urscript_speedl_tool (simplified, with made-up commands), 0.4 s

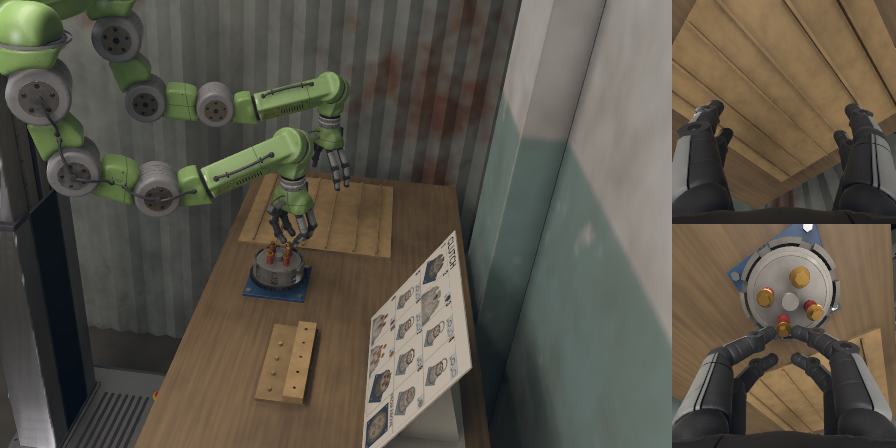R -37 871 1382, 5 100 8, -84 0 54, 15, tips 18 -16 146, 18 16 146, -18 16 147, -18 -15 147. L 35 854 1700, 0 100 0, -64 0 77, 126, tips 18 76 146, 18 -76 146, -18 -71 147, -18 72 147. Base. Camera 975, 4 51 86, 100 -8 0

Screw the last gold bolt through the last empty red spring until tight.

right: speedl(in_tool([0.012, 0.029, 0.003, -0.18, 0.02, -1.86]), a=5)
right: rq_move(224)
right: set_thumb([0.000, 0.000, 0.000])
right: set_index([0.000, 0.000, 0.000])
right: set_middle([0.000, 0.000, 0.000])
right: set_ring([0.000, 0.000, 0.000])
left: speedl(in_tool([0.000, 0.000, 0.000, 0.00, 0.00, 0.00]), a=5)
left: rq_move(0)
left: set_thumb([0.000, 0.000, 0.000])
left: set_index([0.000, 0.000, 0.000])
left: set_middle([0.000, 0.000, 0.000])
left: set_ring([0.000, 0.000, 0.000])
set_base([0.000, 0.000, 0.000])
